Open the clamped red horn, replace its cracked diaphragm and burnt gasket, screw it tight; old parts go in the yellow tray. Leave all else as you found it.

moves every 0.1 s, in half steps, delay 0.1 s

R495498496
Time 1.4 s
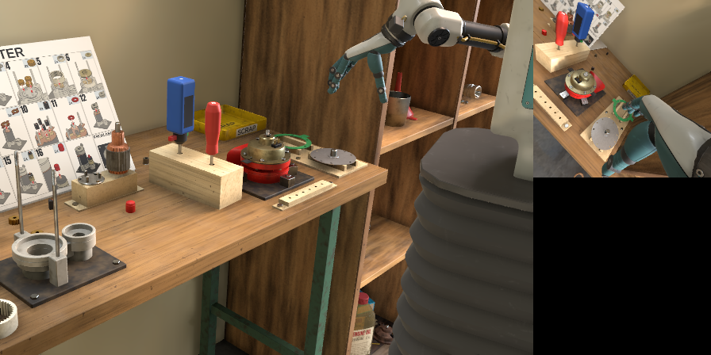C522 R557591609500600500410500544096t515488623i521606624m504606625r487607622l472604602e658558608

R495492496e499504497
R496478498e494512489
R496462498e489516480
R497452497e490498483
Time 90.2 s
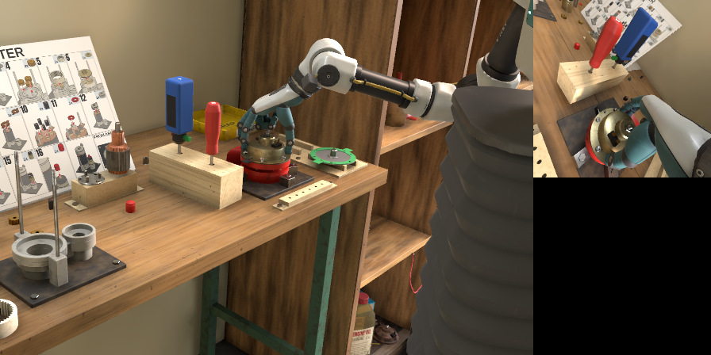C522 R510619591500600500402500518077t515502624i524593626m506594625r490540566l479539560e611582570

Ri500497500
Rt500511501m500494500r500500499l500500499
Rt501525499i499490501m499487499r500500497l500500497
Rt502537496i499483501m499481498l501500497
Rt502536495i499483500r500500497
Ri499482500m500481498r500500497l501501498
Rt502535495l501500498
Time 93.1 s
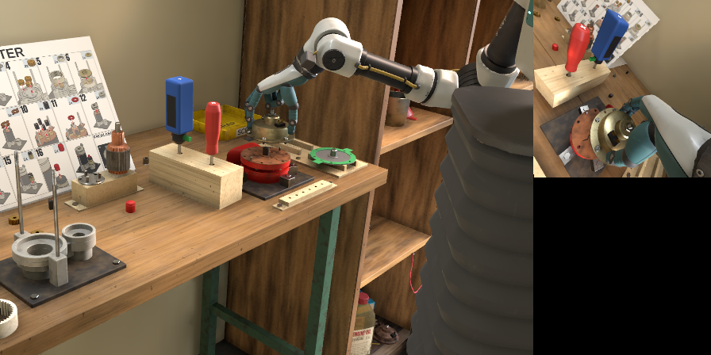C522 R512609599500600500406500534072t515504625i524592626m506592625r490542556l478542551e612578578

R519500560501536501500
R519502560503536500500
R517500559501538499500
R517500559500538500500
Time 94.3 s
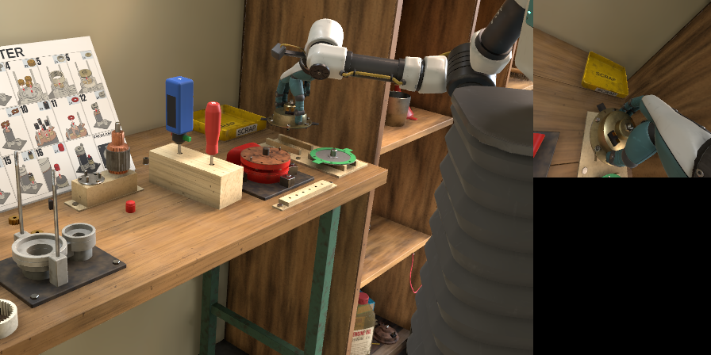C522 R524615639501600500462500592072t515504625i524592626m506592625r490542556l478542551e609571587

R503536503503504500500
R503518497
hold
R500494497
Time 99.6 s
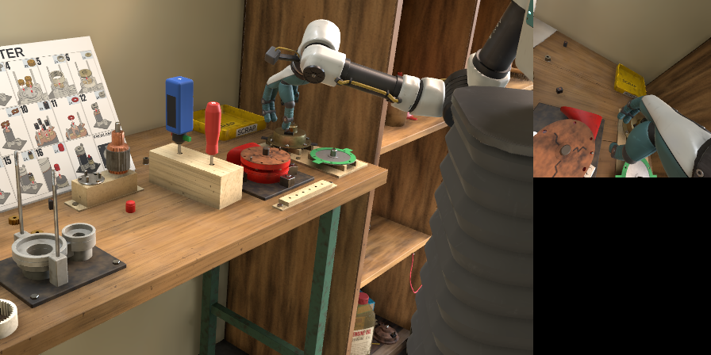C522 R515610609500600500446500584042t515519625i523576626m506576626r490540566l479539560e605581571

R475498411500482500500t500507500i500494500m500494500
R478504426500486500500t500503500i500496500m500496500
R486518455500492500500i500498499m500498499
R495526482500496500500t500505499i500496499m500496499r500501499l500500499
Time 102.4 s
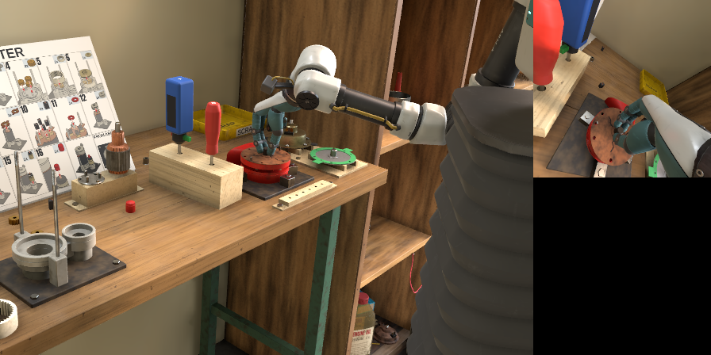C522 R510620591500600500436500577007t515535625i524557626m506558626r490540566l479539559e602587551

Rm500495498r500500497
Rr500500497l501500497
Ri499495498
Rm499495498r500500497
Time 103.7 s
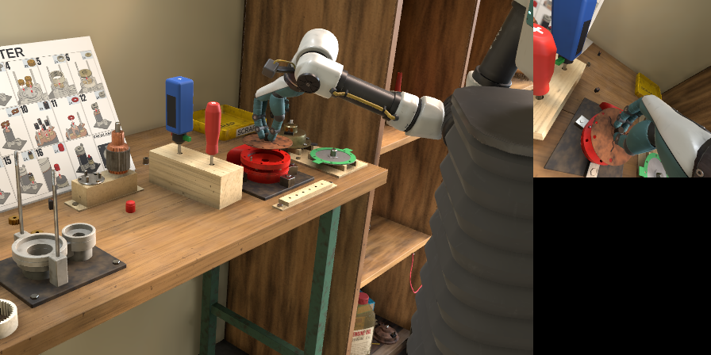C522 R510611592499600500436500577006t515536624i524556625m506558625r490541557l479540552e601586554

R502492588
R502494599500502500500
R503494602
R501494600
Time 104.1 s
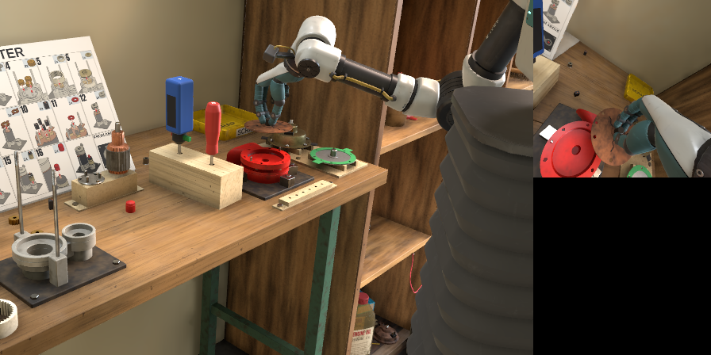C522 R510609610500600500436500577006t515536624i524556625m506558625r490542556l478541551e602580572

R501494600
R503494602
R502494599
R504494595
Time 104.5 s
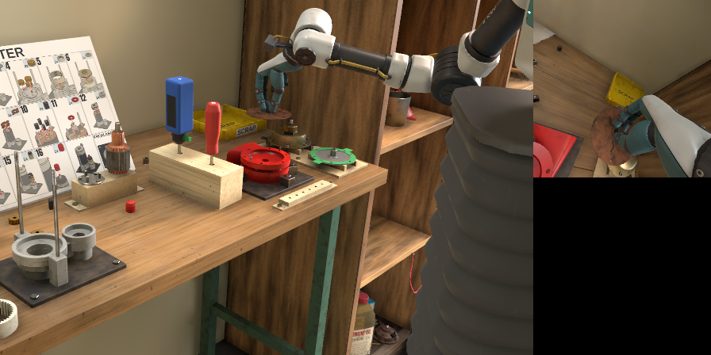C522 R510608633500600500436500577006t515536624i524556625m506558625r490542556l478541551e601571586

R503494578
R502494555
R500496530
R502496510
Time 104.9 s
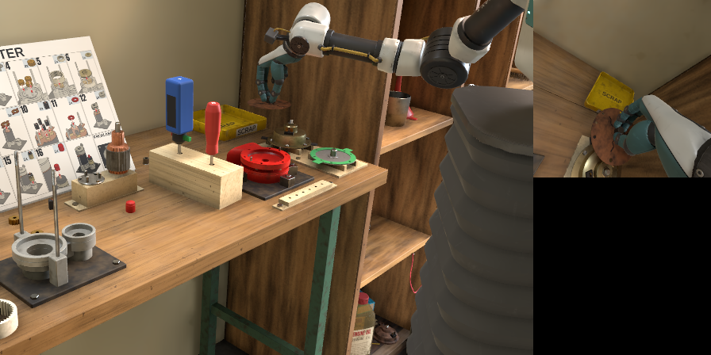C522 R511608651500600499436500577006t515536624i524556625m506558625r490542556l478541551e597564592

hold
hold
hold
hold
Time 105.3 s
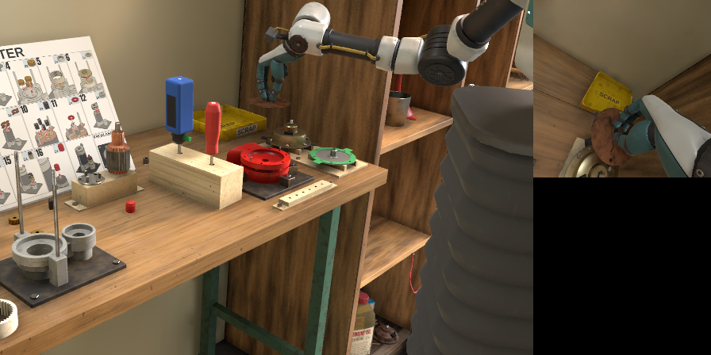C522 R511608652500600500436500577006t515536624i524556625m506558625r490542556l478541551e596564592

hold
R501496496
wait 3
B503498500
B510493500
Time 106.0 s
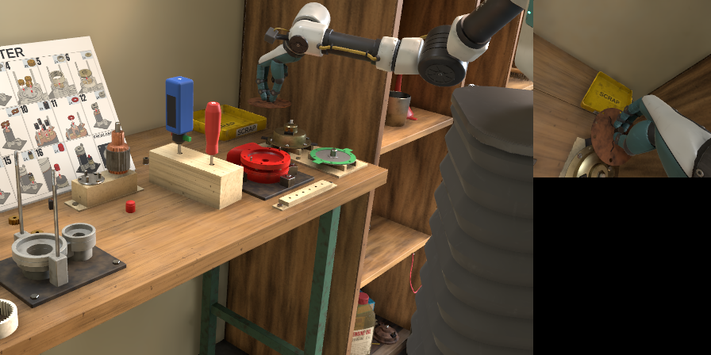C522 R511608652500600500436500577006t515536624i524556625m506558625r490542556l478541551e596564592

B521486500
B531480500
B537475501
B540473501
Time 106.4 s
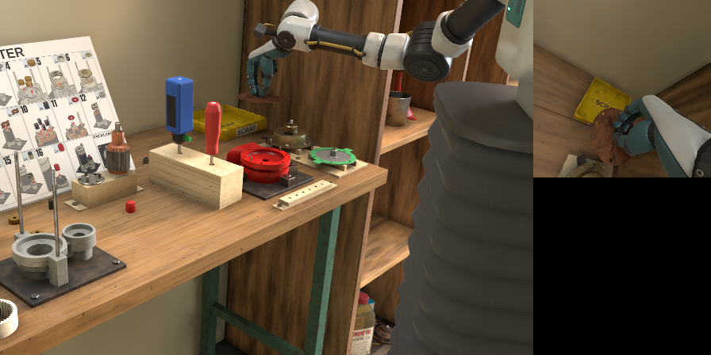C522 R502608660499600500436500577006t515536624i524556625m506558625r490542556l478541551e588564598

B540473500
B536476500
R507490493500500500500 B529480500
B520487500
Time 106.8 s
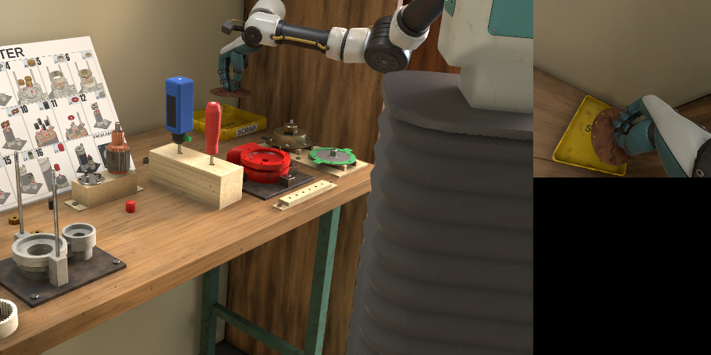C522 R485609674500600500436500577006t515536624i524556625m506558625r490542556l478541551e573564611

B509494500
hold
hold
hold
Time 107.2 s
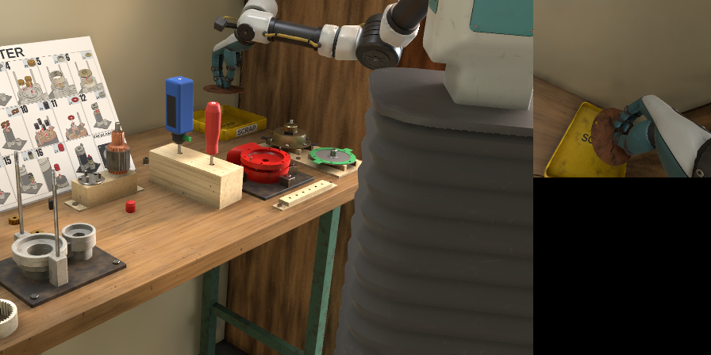C522 R482608676500600500436500577006t515536624i524556625m506558625r490542556l478541551e569564616

hold
hold
hold
hold
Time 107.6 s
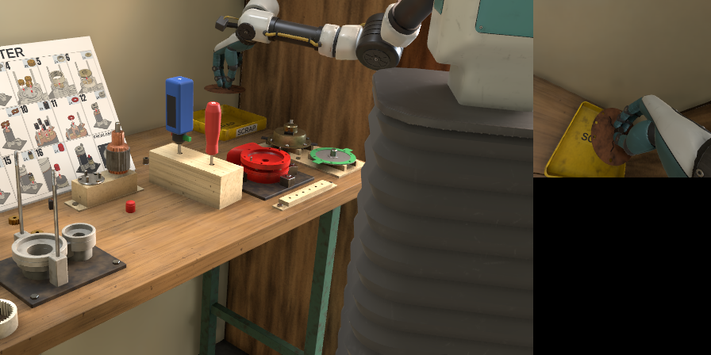C522 R482608676500600500436500577006t515536624i524556625m506558625r490542556l478541551e567564615

R504494496
hold
hold
R504508496
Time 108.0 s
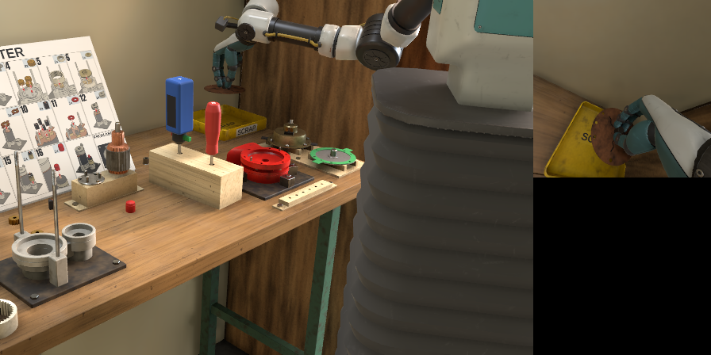C522 R482608676500600500436500577006t515536624i524556625m506558625r490542556l478541551e568564616

R507524495
R512544492
R517558491
R515564489
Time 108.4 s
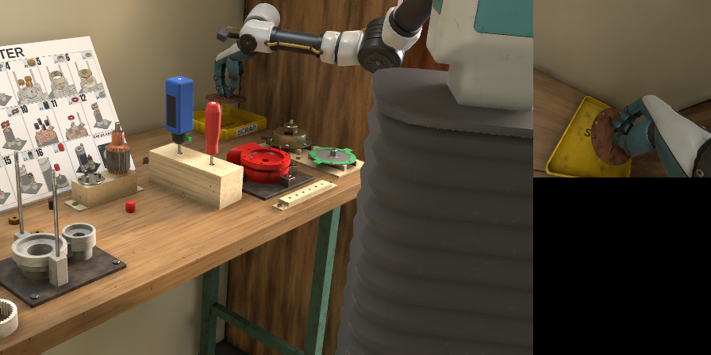C522 R484616675500600499436500577006t515536624i524556625m506558625r490542556l478541551e569565614

R510560492
R504548496
R503536497
R501524499501498499500
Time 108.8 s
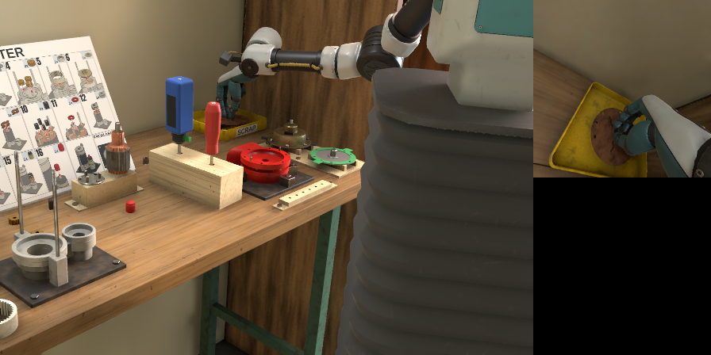C522 R485629674500600499436500577006t515536624i524556625m506558625r490542556l478541551e568569610

R501516496
R501506496
R501498499
hold
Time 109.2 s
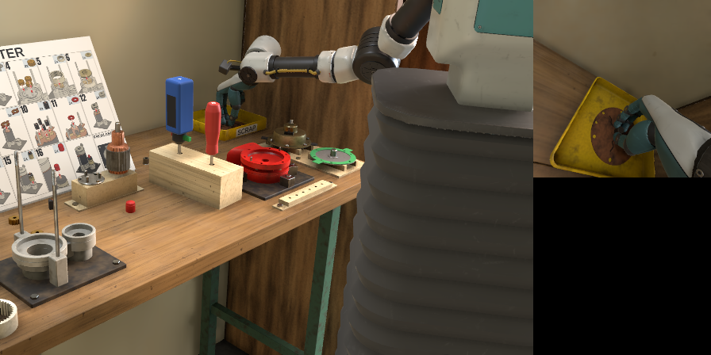C522 R486633674501600500435501576006t515536624i524556625m506558625r490542556l478541551e565570608

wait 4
R501494499
hold
hold
hold
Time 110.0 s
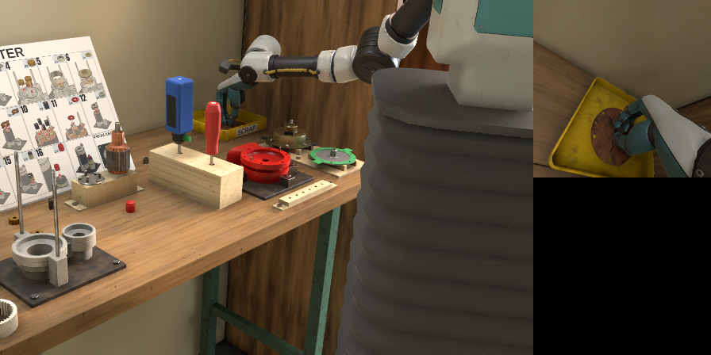C522 R486633674501600500436501576006t515536624i524556625m506558625r490542556l478541551e565570608

Rt500505499i499497499m500497499r500501500
Rt500501500i500499500m500499500r500501500
Rt500498500i500502500m500502500r500499500
Rt500497500i500504500m500504500r500499500
Rt500492500i501510500m500508500r500499501l500499501
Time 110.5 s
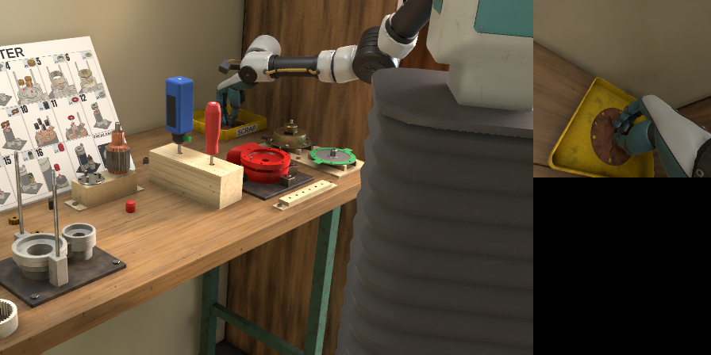C522 R486633674501600500436501576008t515535624i524557626m506559626r490543556l478541551e565569608

Rt500492500i500509500m500507500r500499504l501498503
Rt500495500i500506500l500499505
Rr500499507l500499504
Rl500500502
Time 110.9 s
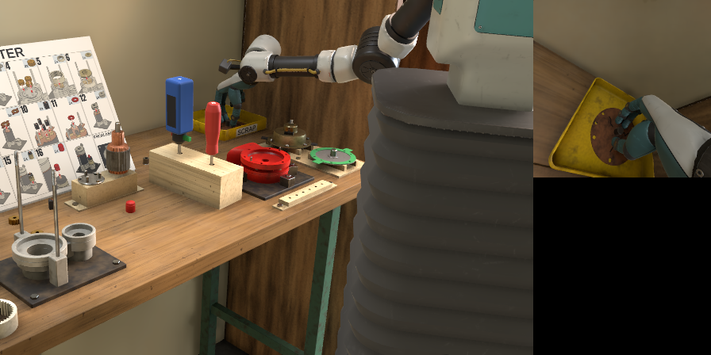C522 R486632674501600500435501576024t515527624i524567625m506566626r490541559l479539554e565569608

Rr500500504l500501503
R501494499l500501503
R501488499r500500502
R503476497
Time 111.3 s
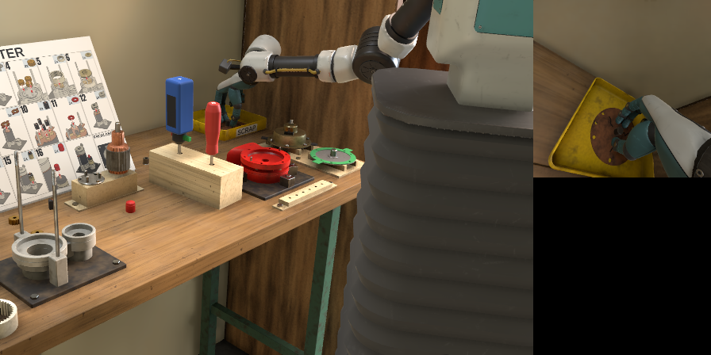C522 R486632674501600500436501576024t515527624i524567625m506567626r490541565l478540557e565569608

R501458496l501499501
R501440496l501499501
R505418494
R516412482
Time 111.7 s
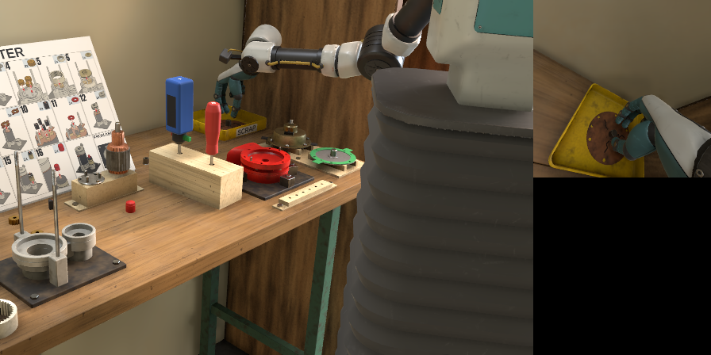C522 R486624674501600500436500576024t515527624i524567625m506567626r490540566l479539559e569568611

R535428459
R552450436
R561472426499502501500
R564484423
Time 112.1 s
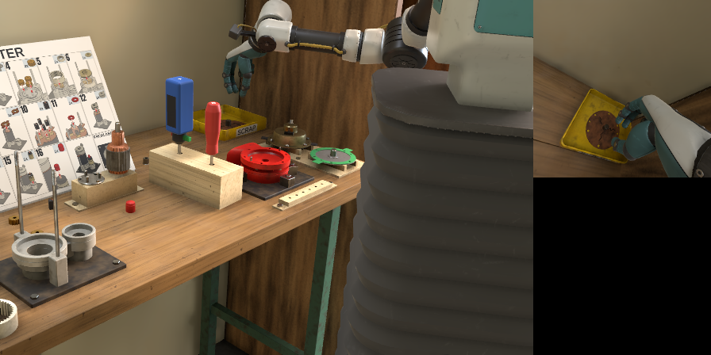C522 R492610667500600501436500576024t515527624i524567625m506567626r490540566l479539559e584564619

R560490425
R552492434
R537496450
R521498471
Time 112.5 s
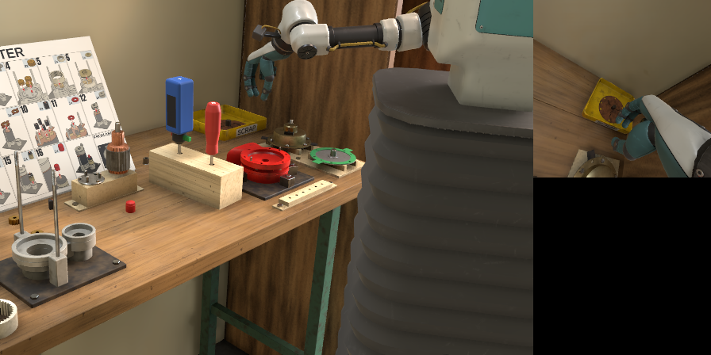C522 R505607651499600501436499577024t515527624i524567625m506567626r490540566l479539559e602552627

R508498488
R501498496
hold
hold
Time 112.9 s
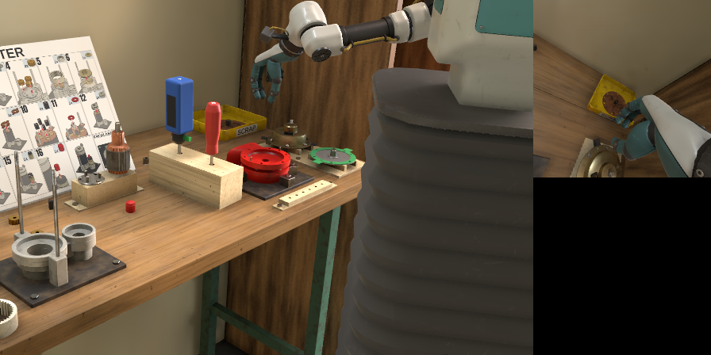C522 R508607647500600500436500577024t515527624i524567625m506567626r490540566l479539559e605547629

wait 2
R497498497
hold
R497498497
hold
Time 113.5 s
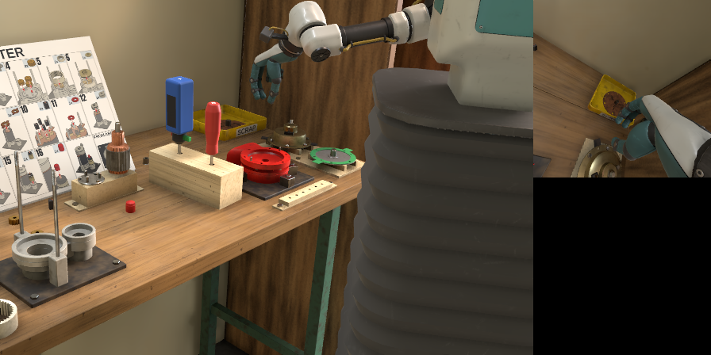C522 R508607647500600500436500577024t515527624i524567625m506567626r490540566l479539559e605547629

R499498499
hold
B495503500
B483510499
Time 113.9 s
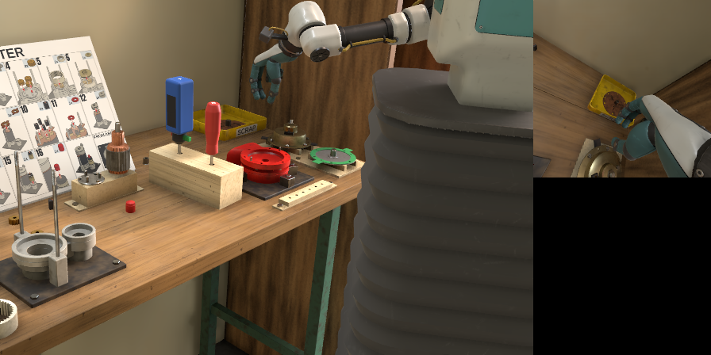C522 R508607647500600500436500577024t515527624i524567625m506567626r490540566l479539559e605548628

B470518497
B461524496
B455527496
B454527496
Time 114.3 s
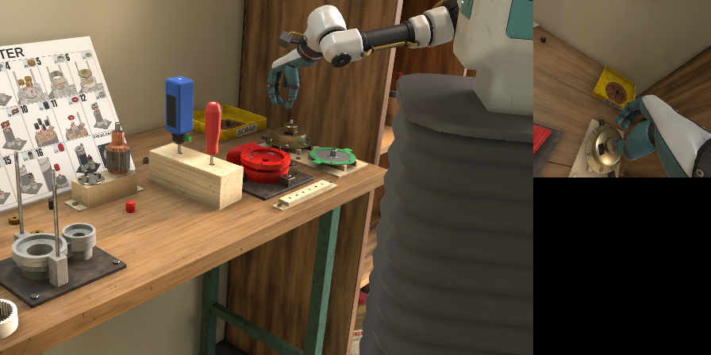C522 R521607638500600500437500578024t515527624i524567625m506567626r490540566l479539559e616547621

B459524496
B469519497
B481512499
hold
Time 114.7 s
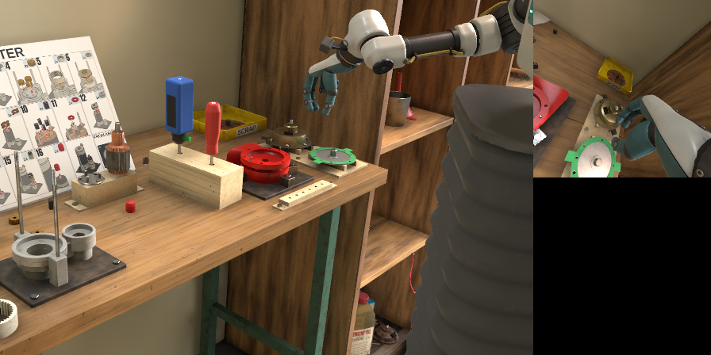C522 R540606627499600500438499578024t515527624i524567625m506567626r490540566l479539559e634548607

hold
hold
hold
hold
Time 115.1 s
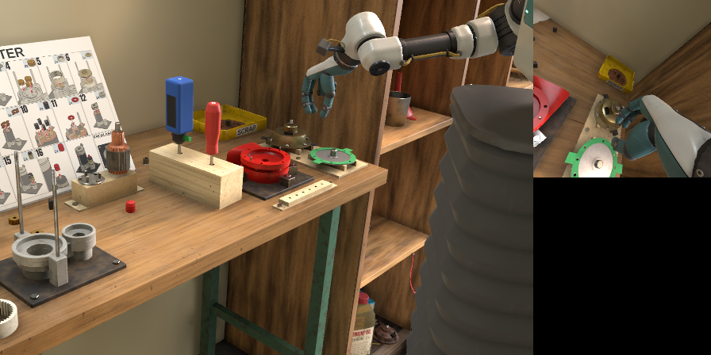C522 R538608628500600499438500578024t515527624i524567625m506567626r490540566l479539559e635549606

hold
hold
hold
hold
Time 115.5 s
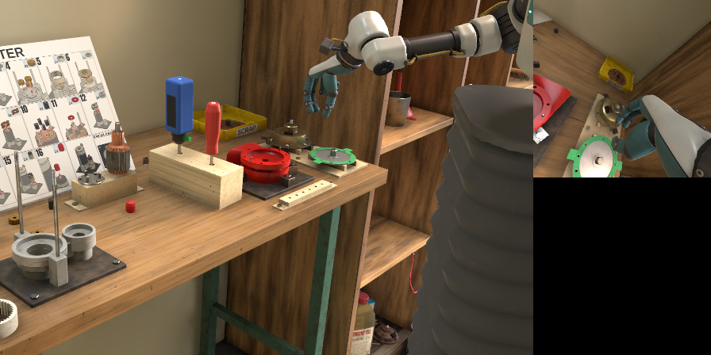C522 R539607626500600500438500578024t515527624i524567625m506567626r490540566l479539559e635548606

hold
R507508492
R517518486
R529532482500498500500
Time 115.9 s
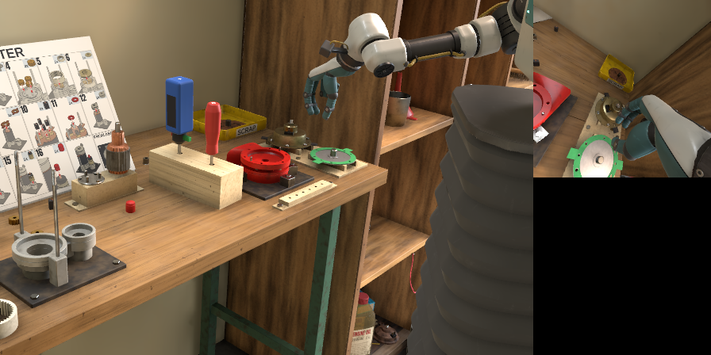C522 R540609626500600500438500578024t515527624i524567625m506567626r490540566l479539559e636548606

R537542479
R537546479500498500500
R530546481
R518536489500498500500
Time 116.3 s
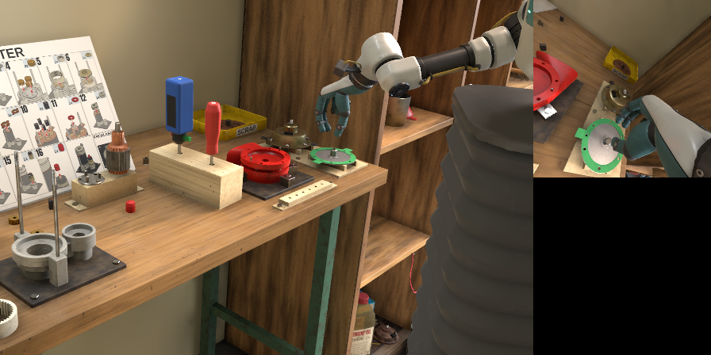C522 R548618622500600500436500577024t515527624i524567625m506567626r490540566l479539559e642551602

R505526494
R500512497
hold
hold
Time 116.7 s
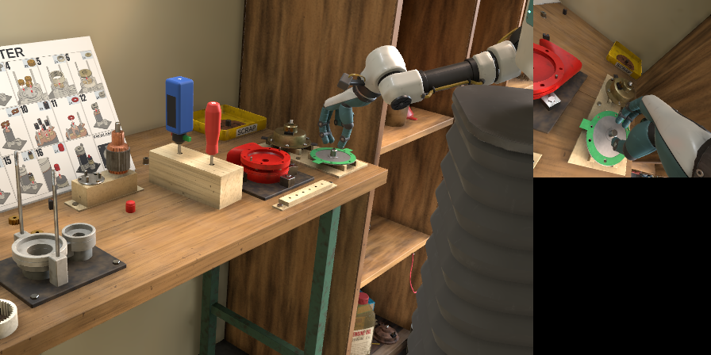C522 R549623621500600500436500577024t515527624i524567625m506567626r490540566l479539559e645557597

R498510499
R500522497
R500524497
R498520499
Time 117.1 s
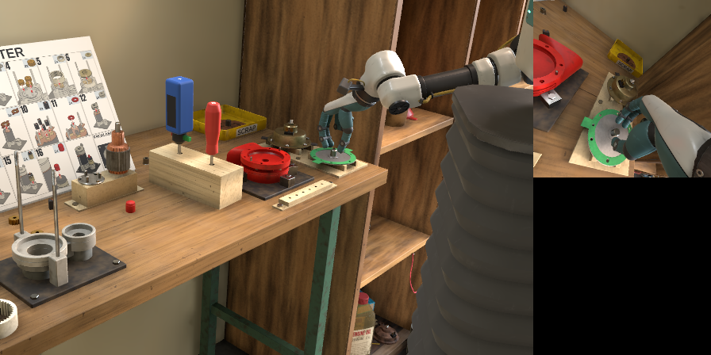C522 R550627621500600500436500577024t515527624i524567625m506567626r490540566l479539559e644560594

R497512497
hold
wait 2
Rt500505500i499495500m500494500
hold
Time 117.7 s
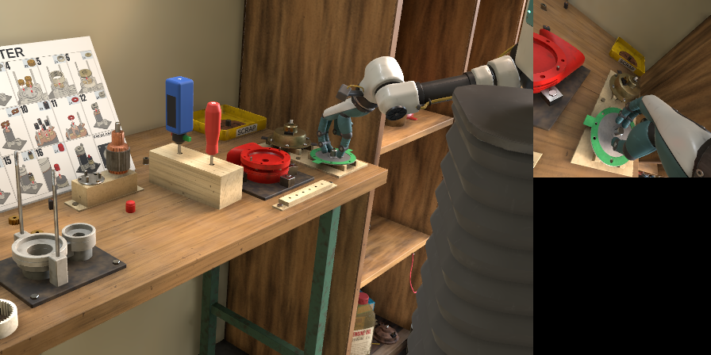C522 R549629621500600500436500577024t515527624i524567625m506567626r490540566l479539559e644564591

Rt500505500i500495500m500494500
Rt500504500i500494500m500494500
Rt500504500i500495500m500494500
Rt500504500i500494500m500494500
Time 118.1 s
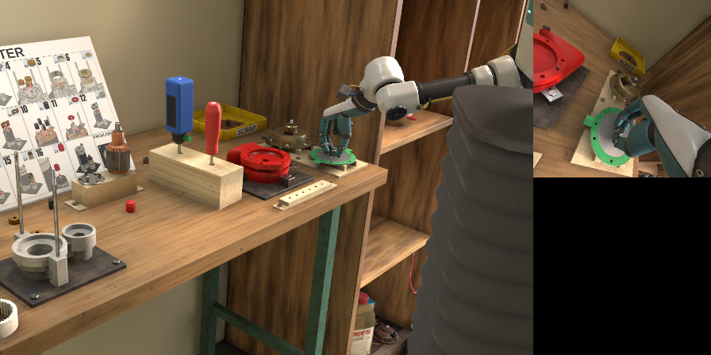C522 R549629621500600500436500577013t515533624i524561626m506560626r490540566l479539559e644564591

Rt499500500i500494500m500499500
Rt500499500
Rt500506498i499498499m500496498r500500499l500500499
Ri499500499r500500497l500500498
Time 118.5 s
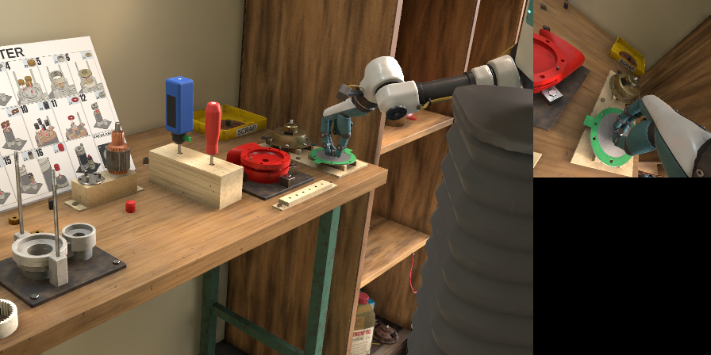C522 R549629621500600500436500577008t515533625i524555626m506557626r490540566l479539559e644563591

Rt501508498m500495498l500500497
Ri500499499r500500497
Rt501506499i500498499r499500498l500501498
Rr499501498
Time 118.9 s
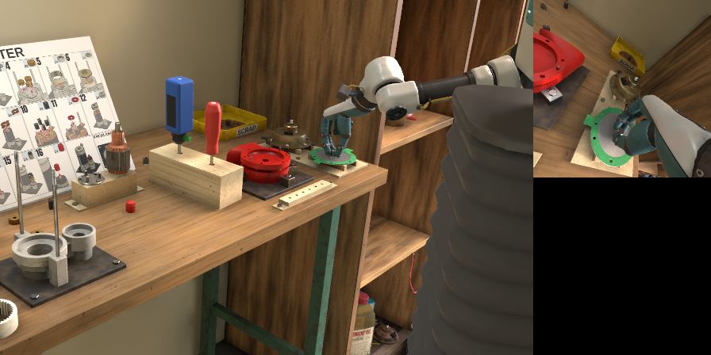C522 R549629621500600500436500577007t515534624i524556626m506556626r491540563l479539557e644564591

hold
R498490499
R498480499
R494468495
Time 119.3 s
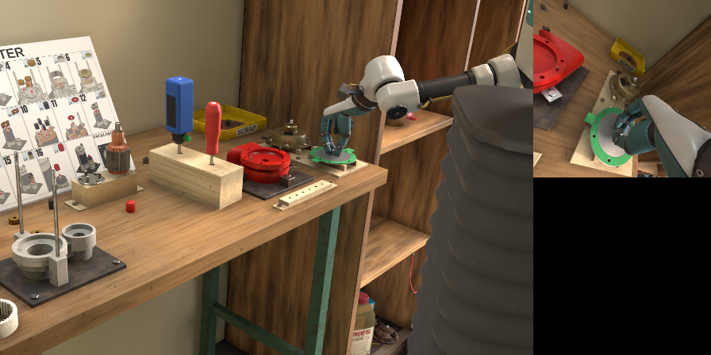C522 R549628621500600500436500577007t516534625i524556625m506556626r490541561l478540556e644563592

R485456490
R472448481
R456446472
R444458464t499507498r500500499l501500499
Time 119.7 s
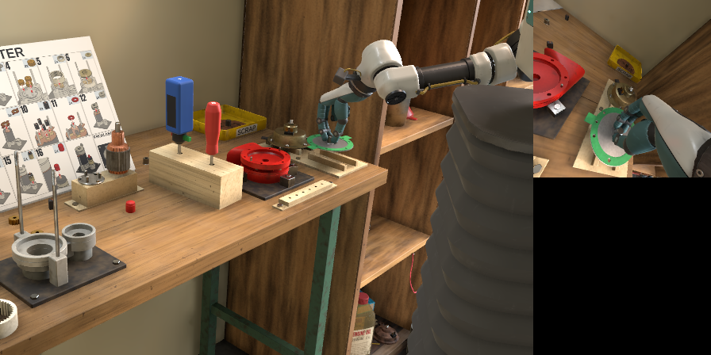C522 R545619619500600500436500577007t516534625i524556625m506556626r490541561l478540556e643559596

R435478462
R429490457
R426494454501500498500r500501499l500500499
R427494455
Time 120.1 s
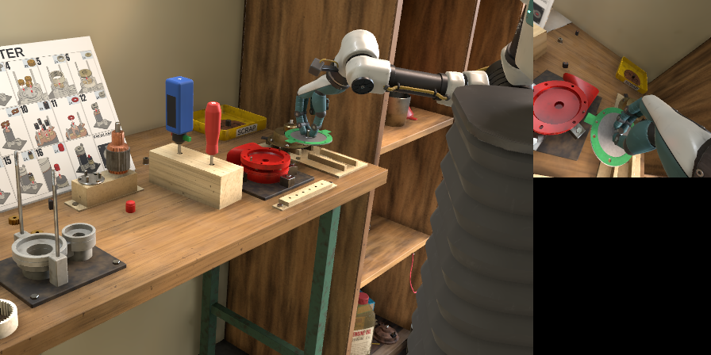C522 R531615610500600500436500577007t516534625i524556625m506556626r490541561l479540555e629575582

R429494457
R438496459
R448500463
R461502466
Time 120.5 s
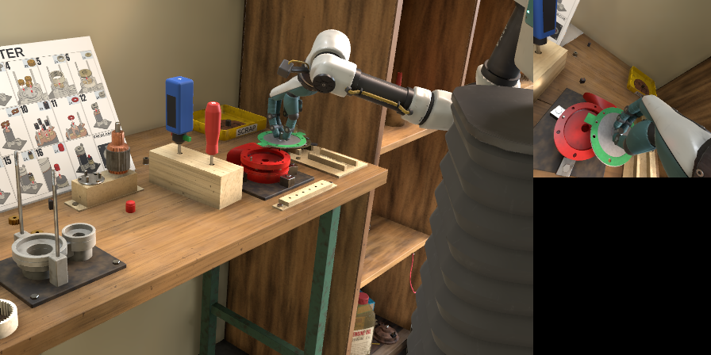C522 R516614601501600500436501577007t516534625i524556625m506556626r490542560l478540554e610585564

R474504469
R483502477
hold
hold
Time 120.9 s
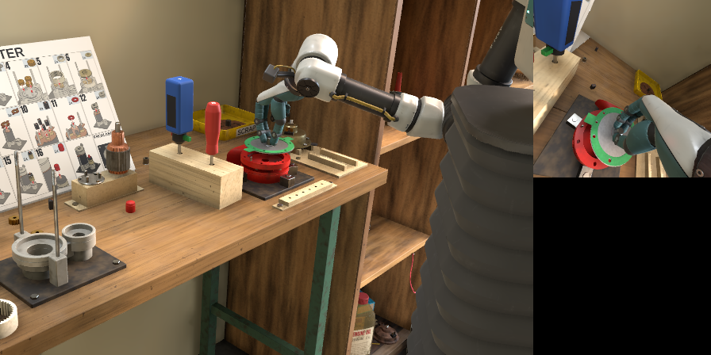C522 R511616596501600500436500577007t516534625i524556625m506556626r490542560l478540554e602586556

hold
hold
hold
R503496497
R504496498
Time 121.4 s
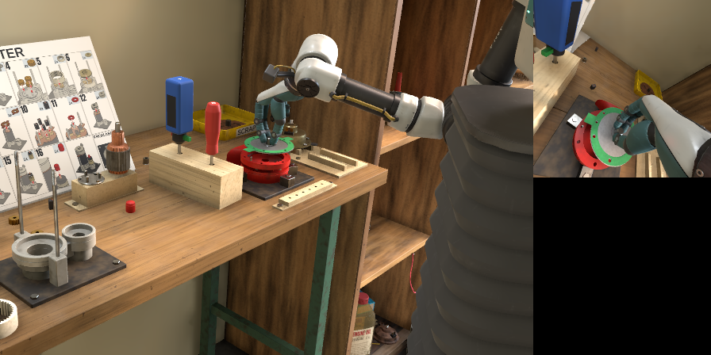C522 R511616596500600500436500577007t516534625i524556625m506556626r490542560l478540554e602586556

hold
hold
hold
R498496487500496500500
